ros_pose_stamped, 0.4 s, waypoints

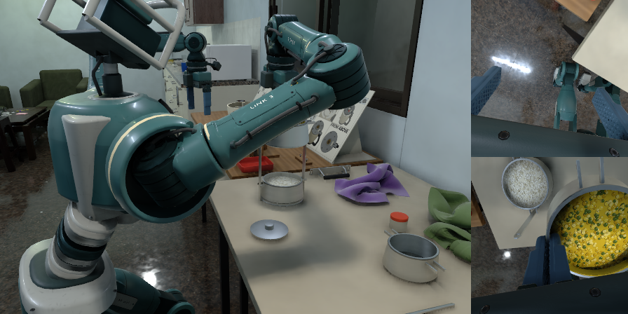R 412 -49 265, 3 11 -99, -24 -96 -12, 3. L 366 311 234, 0 0 -100, 0 -100 0, 110. Base. Camera -134 -745 455, 49 81 -32, 85 -52 -1
right_pose: {position: {x: 0.4124, y: -0.0485, z: 0.2651}, orientation: {x: -0.990, y: 0.124, z: -0.008, w: 0.059}}
right_gripper: {position: 0.0034}
left_pose: {position: {x: 0.3660, y: 0.3114, z: 0.2341}, orientation: {x: -1.000, y: -0.001, z: 0.000, w: 0.000}}
left_gripper: {position: 0.1100}
base: {forward: 0.0000, left: 0.0000, turn_left: 0.000}

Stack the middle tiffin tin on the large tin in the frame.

right_pose: {position: {x: 0.4900, y: 0.0526, z: 0.2510}, orientation: {x: -0.991, y: 0.123, z: -0.009, w: 0.058}}
right_gripper: {position: 0.0005}
left_pose: {position: {x: 0.3661, y: 0.3117, z: 0.2340}, orientation: {x: -1.000, y: -0.001, z: 0.000, w: 0.000}}
base: {forward: -0.0001, left: 0.0001, turn_left: 0.000}
